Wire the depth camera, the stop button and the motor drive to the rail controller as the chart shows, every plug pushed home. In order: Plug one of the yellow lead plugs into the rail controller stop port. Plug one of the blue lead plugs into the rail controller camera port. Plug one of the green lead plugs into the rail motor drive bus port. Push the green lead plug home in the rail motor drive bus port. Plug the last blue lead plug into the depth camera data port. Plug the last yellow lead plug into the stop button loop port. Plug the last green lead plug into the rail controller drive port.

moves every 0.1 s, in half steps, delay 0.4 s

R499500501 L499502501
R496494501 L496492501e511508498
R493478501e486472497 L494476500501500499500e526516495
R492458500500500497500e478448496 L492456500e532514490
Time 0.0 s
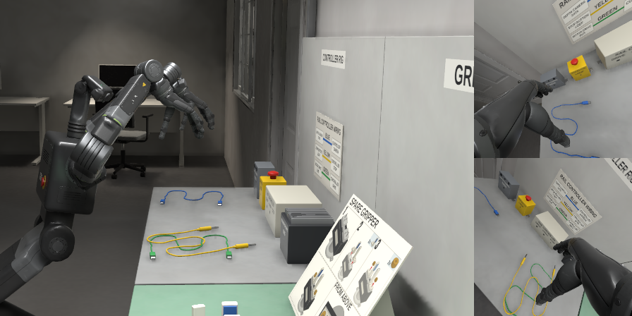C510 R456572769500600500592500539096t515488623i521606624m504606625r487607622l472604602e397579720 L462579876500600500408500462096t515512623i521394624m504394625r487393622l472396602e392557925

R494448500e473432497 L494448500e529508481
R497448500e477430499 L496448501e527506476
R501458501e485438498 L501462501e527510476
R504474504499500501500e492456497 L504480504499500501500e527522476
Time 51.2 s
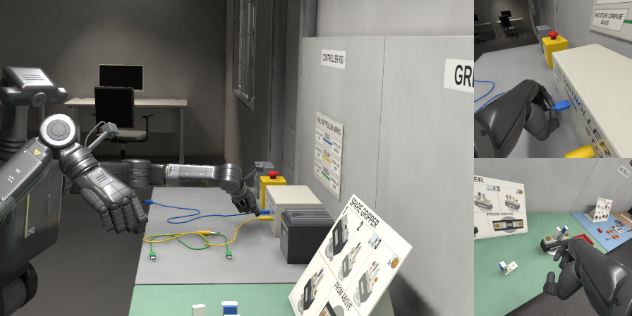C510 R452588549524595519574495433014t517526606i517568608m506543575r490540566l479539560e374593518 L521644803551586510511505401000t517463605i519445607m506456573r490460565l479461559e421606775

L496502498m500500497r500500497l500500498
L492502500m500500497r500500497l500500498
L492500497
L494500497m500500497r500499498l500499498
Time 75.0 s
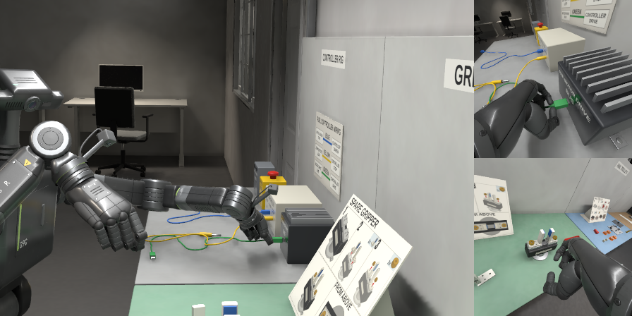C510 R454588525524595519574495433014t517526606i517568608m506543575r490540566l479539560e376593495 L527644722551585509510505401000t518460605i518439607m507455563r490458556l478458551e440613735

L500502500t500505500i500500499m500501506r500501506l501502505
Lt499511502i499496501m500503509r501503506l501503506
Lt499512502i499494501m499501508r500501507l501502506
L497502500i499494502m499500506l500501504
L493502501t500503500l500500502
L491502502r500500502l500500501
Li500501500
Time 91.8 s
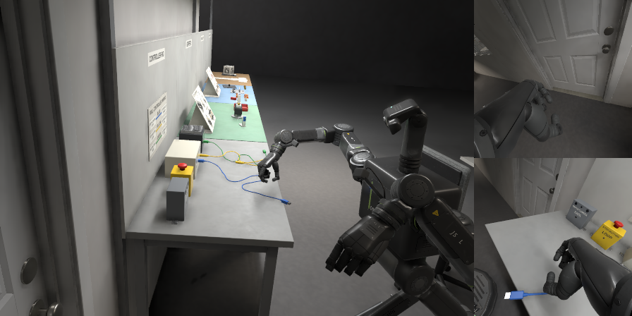C522 R546667592516594469419495442014t517526606i517568608m506543575r490540566l479539560e631621640 L557623396476595518573505568014t517474606i517432608m506457574r490460566l478461559e639626368

R516522512500478497500
R512516508501484499500
hold
hold
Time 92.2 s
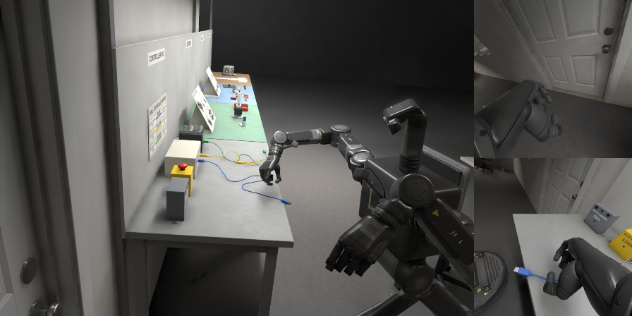C522 R552673597524593473436494423014t517526606i517568608m506543575r490540566l479539560e628623640 L557623396476595518573505568014t517474606i517432608m506457574r490460566l478461559e639626368

R500502500
hold
hold
R507508493
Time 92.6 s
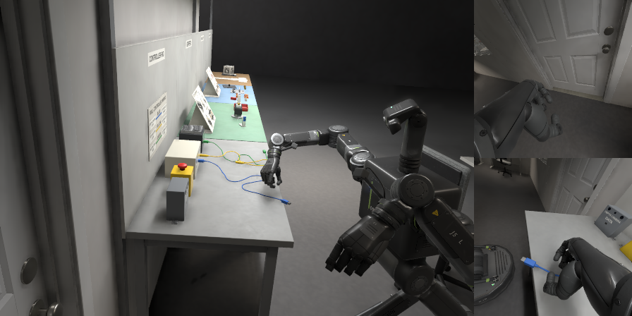C522 R554676598527593476444495418014t517526606i517568608m506543575r490540566l479539560e627623640 L557623396476595518573505568014t517474606i517432608m506457574r490460566l478461559e639626368

R516516482500502500500
R531530466
R539538454499504499500
R539546457
R531546466
R519544479500502500500
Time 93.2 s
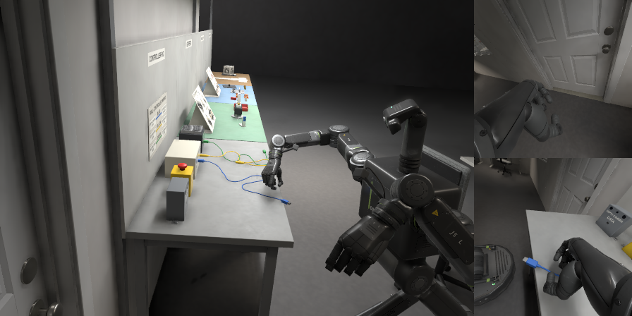C522 R556678595527593476443495418014t517526606i517568608m506543575r490540566l479539560e629622640 L557623396476595518573505568014t517474606i517432608m506457574r490460566l478461559e639626368

R507538490
R500526497
R499516499
hold
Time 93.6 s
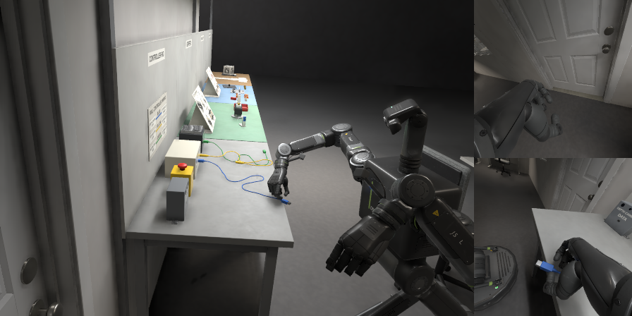C522 R563686589527593475442495419014t517526606i517568608m506543575r490540566l479539560e632621640 L557623396476595518573505568014t517474606i517432608m506457574r490460566l478461559e639626368

R500504500
hold
hold
hold
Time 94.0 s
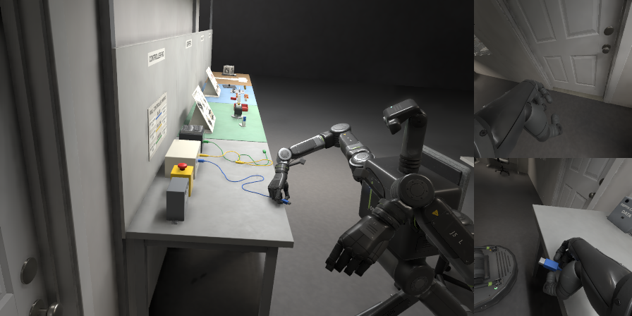C522 R563690588527593475441495419014t517526606i517568608m506543575r490540566l479539560e631621640 L557623396476595518573505568014t517474606i517432608m506457574r490460566l478461559e639626368

Rt500504500i500495500
hold
Ri500495500
Rt500502500i501495500
Rt500502500i501495500
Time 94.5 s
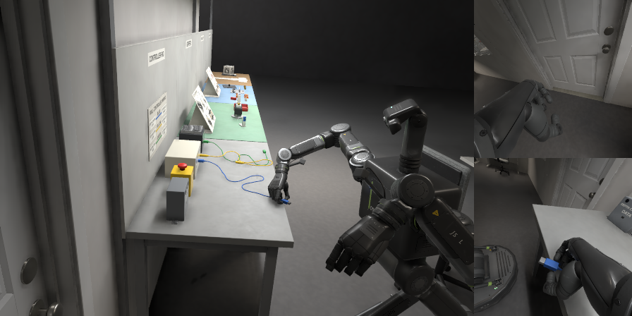C522 R563690588527593475441495419014t517526606i517568608m506543575r490540566l479539560e631621640 L557623396476595518573505568014t517474606i517432608m506457574r490460566l478461559e639626368

Rt500502500i501495500
Rt500501500i500499500
Rt500501499i500498498m500500499r500500499l500500499
Rt501503498i501496497m500500497r500500497l500500497
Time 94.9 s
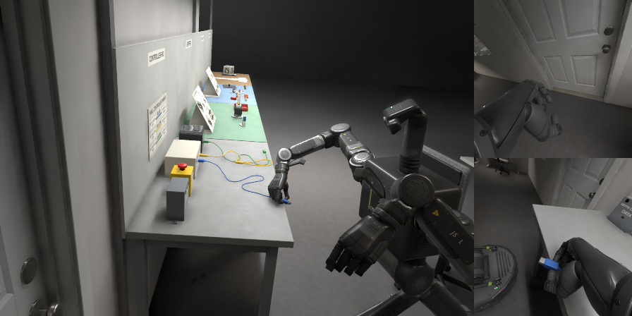C522 R563690588527593475441495419006t517531606i518561608m506543575r490540566l479539560e631621640 L557623396476595518573505568014t517474606i517432608m506457574r490460566l478461559e639626368

Rt501505498i501495497
Rm500500497r500500497l501500497
Rt500505498i501493498m500500497r500500497l501501498
Rm500500497r500500497l501501498
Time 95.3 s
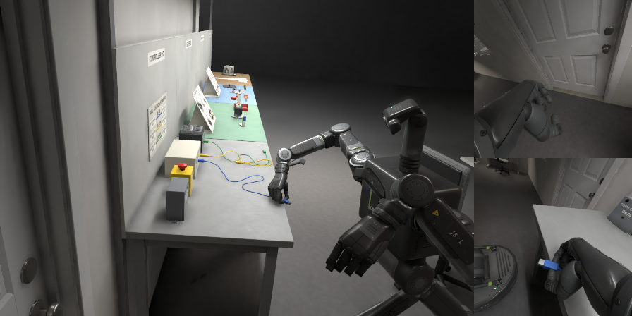C522 R563690588527593475441495419005t517531606i518559607m506543574r490540566l479539559e631621640 L557623396476595518573505568014t517474606i517432608m506457574r490460566l478461559e639626368

Ri501493497m500500497r500500497l500500498
Rm500500497r500500497l500500498
Rt500506497i501492496m500500497l500500498
R501496499t500511494i502488493m500500497r500501498l500501498
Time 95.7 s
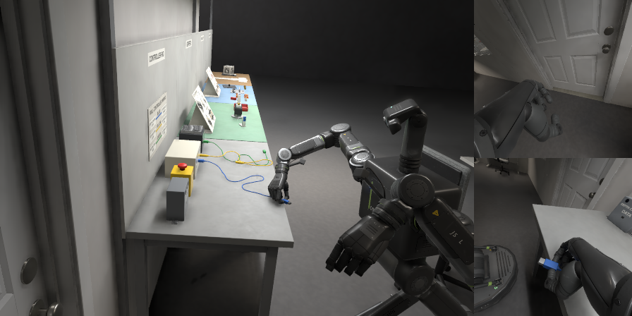C522 R563690588527593475441495419004t518533606i519559608m507543570r490540562l479540555e631621640 L557623396476595518573505568014t517474606i517432608m506457574r490460566l478461559e639626368

R500486500t501513493i503486492m500500497
R499468499t501514493i503485492m500501498l500501499
R494452497500504500500m500501498r499501499l500501499
R487444493500512500500i503485491m500501499
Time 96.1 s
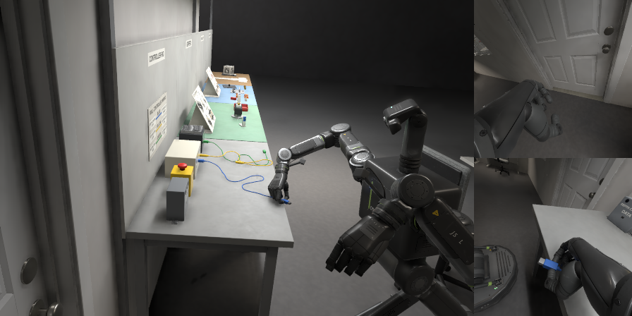C522 R563690588527593475441495419004t518533606i518559608m507543566r491540558l479540553e631621640 L557623396476595518573505568014t517474606i517432608m506457574r490460566l478461559e639626368

R480442490500520500500
R470448486500530500500t501514492r500501499
R462456482500538500500e511498500
R457462482500542500500
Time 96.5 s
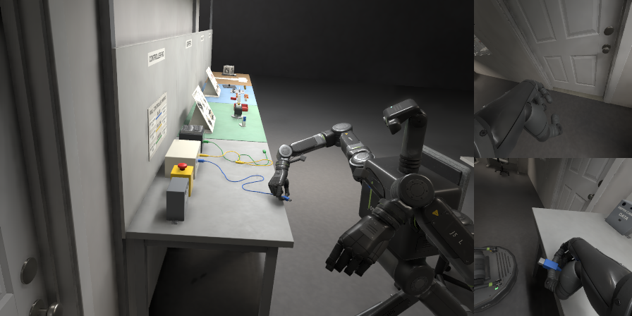C522 R562683588526593474440495420004t518532607i518559609m507544563r490541557l478542551e634620640 L557623396476595518573505568014t517474606i517432608m506457574r490460566l478461559e639626368

R455464481501544501500
R457466479501544501500
R457466479500544500500
R457470479499544501500
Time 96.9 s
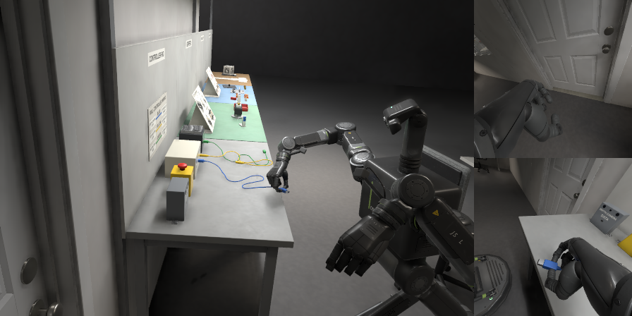C522 R556673585521593470425495434004t518533607i520559609m507545563r490542556l478542551e636619640 L557623396476595518573505568014t517474606i517432608m506457574r490460566l478461559e639626368

R457476479499544501500
R457486479500544500500
R457494479500544500500
R457500479500544500500
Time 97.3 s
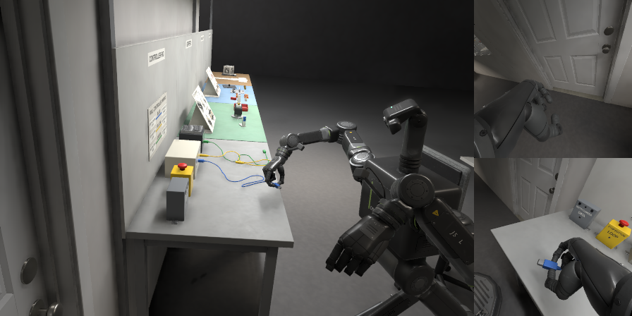C522 R548666581511593466409496459004t518533607i520559609m507545563r490542556l478542551e634617640 L557623396476595518573505568014t517474606i517432608m506457574r490460566l478461559e639626368

R456502476500544500500
R457502479500544500500
R457502479501546501500
R457500479501544501500
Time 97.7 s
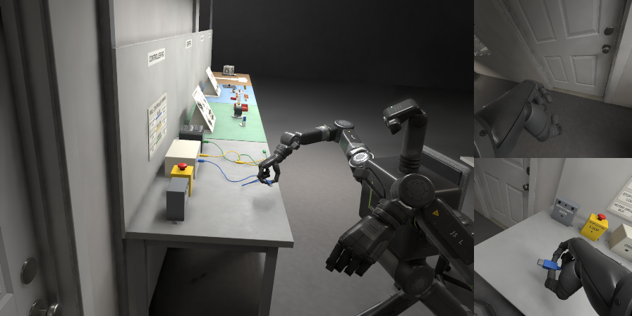C522 R539663577501593464401495486004t518533607i520559609m507545563r490542556l478542551e628617640 L557623396476595518573505568014t517474606i517432608m506457574r490460566l478461559e639626368

R456500476501546501500
R455502478500546500500
R455502478500544500500
R455502478500544500500
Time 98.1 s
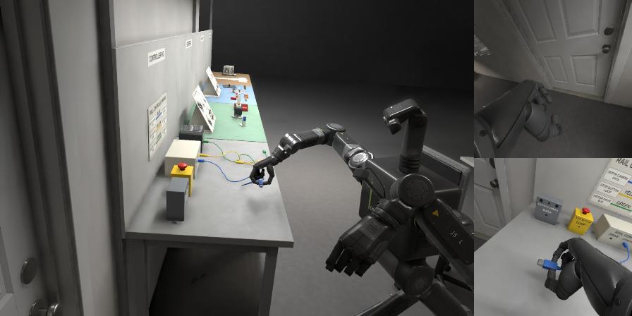C522 R530663573490593466401495515004t518533607i520559609m507545563r490542556l478542551e616625639 L557623396476595518573505568014t517474606i517432608m506457574r490460566l478461559e639626368

R456502476500544500500e403548449
R458502478501544499500
R458502478503544500500
R458504478503544500500
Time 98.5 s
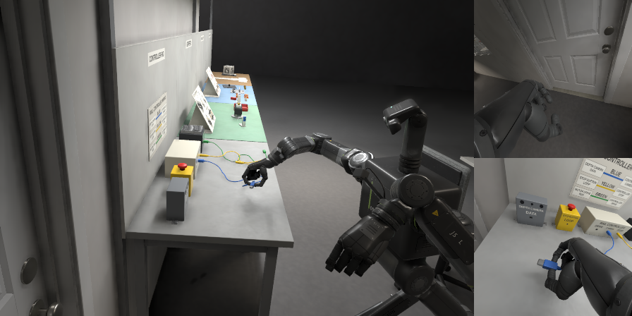C522 R521663569481593470410495543004t518533607i520559609m507545563r490542556l478542551e599637634 L557623396476595518573505568014t517474606i517432608m506457574r490460566l478461559e639626368

R456506476500544500500
R456510476501544499500
R456516476501544499500
R458522478503544500500e439512428
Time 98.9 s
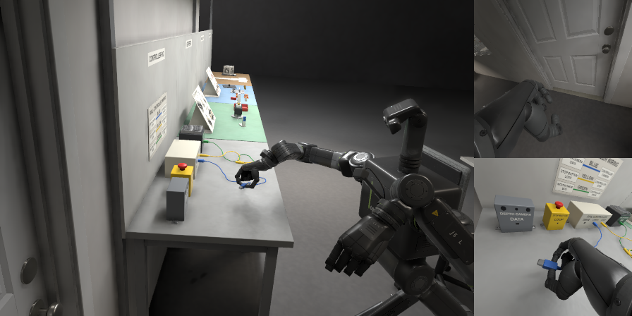C522 R513663565473594477426495567004t518533607i520559609m507545563r490542556l478542551e582644622 L557623396476595518573505568014t517474606i517432608m506457574r490460566l478461559e639626368

R458526478500544500500e445488436
R458528478500544500500e449460443
R456526476500544500500e452444443
R457526479501542501500e455448437
